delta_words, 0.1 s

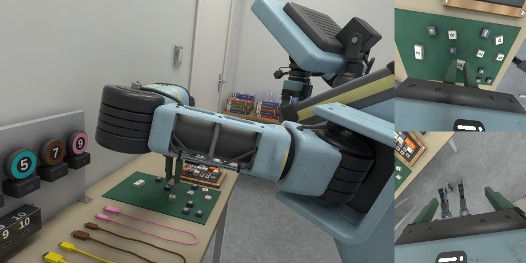R 331 166 887, 0 100 0, 68 0 73, 110. L -36 345 721, 0 100 -1, 91 0 -40, 17. Base. Camera 398, 3 27 96, 99 -10 0

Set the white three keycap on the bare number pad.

R up 1 tipaway 0 L right 42 up 3 away 53 ccw 2 close 17 B500500500
